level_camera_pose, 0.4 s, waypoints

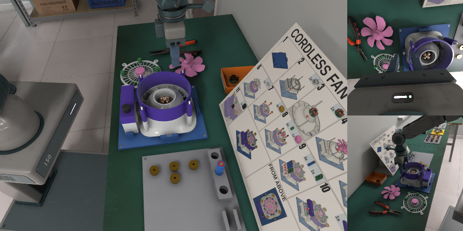R -16 403 531, 0 100 -1, 12 -1 -99, 34. Camera 542, -4 78 62, 100 5 0
R496601383500600499512499401034

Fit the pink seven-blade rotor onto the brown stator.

R506614411501600499512499401034
